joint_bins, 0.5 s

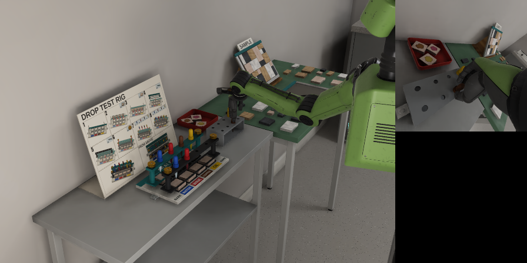R joints 33 37 67 -84 56, 558 -550 73, 0 0 -100, 30 -95 0, 24, tips 15 27 124, 24 66 125, 6 66 125, -10 40 66. Torso joints 767. Base. Camera 179 1221 972, 25 -84 -47, -96 -29 0

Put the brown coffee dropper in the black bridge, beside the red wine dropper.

128 128 128 128 128 42 128 130 128 128 124 128 128 124 128 128 128 128 128 128 128 128
